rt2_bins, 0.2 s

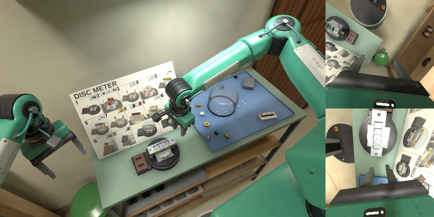R 480 15 112, 0 1 -100, 98 20 0, 35. L 476 398 248, -19 -6 -98, -29 96 0, 88. Base. Camera 109 242 763, 59 -26 -76, -48 -87 -7

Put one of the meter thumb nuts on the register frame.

0 131 96 116 127 127 154 175 127 118 117 124 138 145 51 128 128 128
